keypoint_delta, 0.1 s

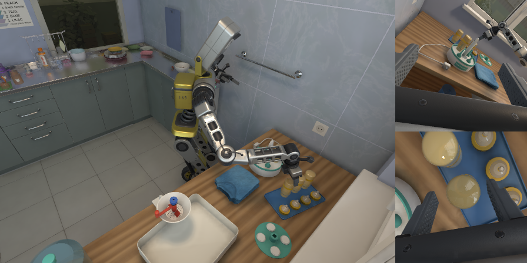R 509 846 700, 33 94 6, 16 0 -99, 67. L 282 683 1455, 57 7 -82, -74 -40 -54, 110. Base. Camera 988, 2 62 78, 100 -3 0

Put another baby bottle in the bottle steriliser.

R500526500500500500500500500 L500500500 B500500500
